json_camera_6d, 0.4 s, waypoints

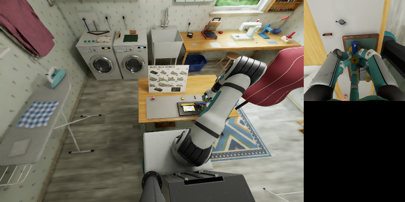R 524 -12 974, -1 54 84, -81 49 -32, 19, tips 0 -17 146, 17 -5 147, 11 14 146, -11 15 146, -16 -5 146. Base. Camera 941, 1 -54 -84
{"arm": {"position": [0.524, -0.012, 0.974], "rotation": [0.584, 0.689, -0.430, -0.812, 0.487, -0.322], "gripper": 0.019, "thumb": [0.000, -0.017, 0.146], "index": [0.017, -0.005, 0.147], "middle": [0.011, 0.014, 0.146], "ring": [-0.011, 0.015, 0.146], "little": [-0.016, -0.005, 0.146]}, "base": [0.000, 0.000, 0.000]}

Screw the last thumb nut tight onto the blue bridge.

{"arm": {"position": [0.543, 0.003, 0.994], "rotation": [0.612, 0.669, -0.422, -0.791, 0.515, -0.329], "gripper": 0.005, "thumb": [0.000, -0.006, 0.141], "index": [0.001, -0.001, 0.138], "middle": [0.001, 0.002, 0.138], "ring": [0.000, 0.003, 0.138], "little": [-0.002, -0.001, 0.139]}, "base": [0.000, 0.000, 0.000]}
